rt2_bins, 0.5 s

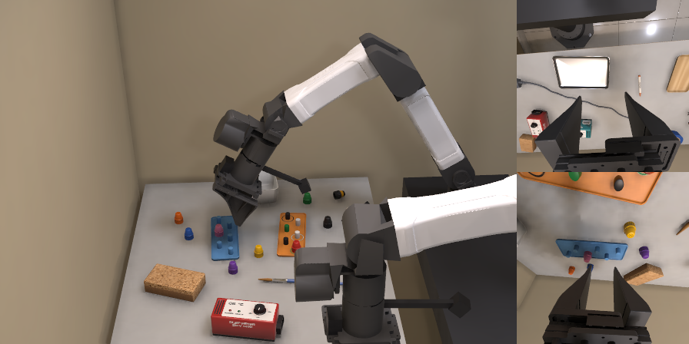R 537 -269 77, 51 1 -86, -1 100 0, 38. L 306 302 190, 1 0 -100, -2 100 0, 75. Camera 469 1142 1044, 2 -85 -52, -100 0 -4

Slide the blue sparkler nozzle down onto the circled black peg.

0 199 107 122 129 126 124 111 128 128 128 128 128 128 0
